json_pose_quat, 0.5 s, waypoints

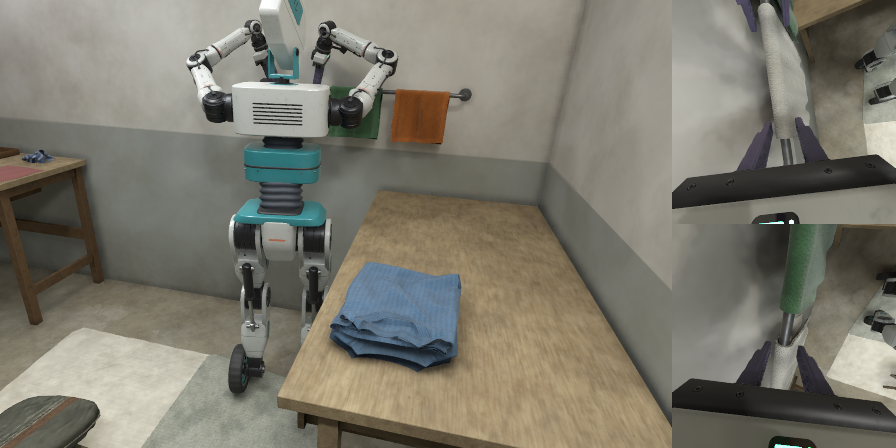R 502 -79 1275, 36 20 -91, -93 18 -33, 48. L 539 112 1275, 26 -31 -91, -93 18 -33, 43. Base. Camera -1510 -255 1432, 92 3 -38, 5 -100 3
{"right": {"position": [0.502, -0.079, 1.275], "rotation": [0.204, -0.640, 0.739, -0.044], "gripper": 0.048}, "left": {"position": [0.539, 0.112, 1.275], "rotation": [0.005, -0.605, 0.768, -0.209], "gripper": 0.043}, "base": [0.000, 0.000, 0.000]}

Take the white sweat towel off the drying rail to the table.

{"right": {"gripper": 0.036}, "left": {"rotation": [0.005, -0.605, 0.769, -0.209], "gripper": 0.035}}
